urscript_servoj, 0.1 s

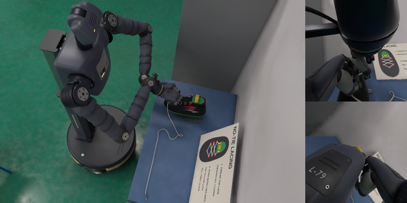R joints 37 9 -71 103 -21 -91 54, 522 26 127, 40 -23 -89, 91 19 37, 0, tips 17 39 106, 19 52 108, 7 46 62, -10 43 56, -22 42 51. L joints 38 39 -90 111 -55 -66 138, 511 54 129, 69 -50 -53, -70 -30 -65, 5, tips 18 -32 107, 18 -61 108, 6 -43 74, -10 -40 66, -22 -39 60. Torso joints 758. Base. Camera 519 -817 1637, -8 48 -87, 97 23 4
servoj([0.6503, 0.1552, -1.2408, 1.8039, -0.3611, -1.5924, 0.9496]) # right
rq_move(255) # right
set_thumb([0.017, 0.039, 0.106]) # right
set_index([0.019, 0.052, 0.108]) # right
set_middle([0.007, 0.046, 0.062]) # right
set_ring([-0.010, 0.043, 0.056]) # right
set_little([-0.022, 0.042, 0.051]) # right
servoj([0.6636, 0.6890, -1.5721, 1.9412, -0.9592, -1.1570, 2.4155]) # left
rq_move(242) # left
set_thumb([0.018, -0.032, 0.107]) # left
set_index([0.018, -0.061, 0.108]) # left
set_middle([0.006, -0.043, 0.074]) # left
set_ring([-0.010, -0.040, 0.066]) # left
set_little([-0.022, -0.039, 0.060]) # left
set_torso([0.758])
set_base([0.000, 0.000, 0.0000])

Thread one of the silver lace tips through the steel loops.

servoj([0.6653, 0.1991, -1.2419, 1.8481, -0.3361, -1.6022, 0.9522]) # right
set_thumb([0.019, 0.047, 0.101]) # right
set_index([0.021, 0.043, 0.102]) # right
set_ring([-0.010, 0.044, 0.055]) # right
set_little([-0.021, 0.042, 0.051]) # right
servoj([0.6855, 0.6460, -1.5847, 1.9302, -0.9338, -1.1805, 2.3883]) # left
rq_move(241) # left
set_ring([-0.010, -0.040, 0.065]) # left
set_base([0.000, 0.000, 0.0004])
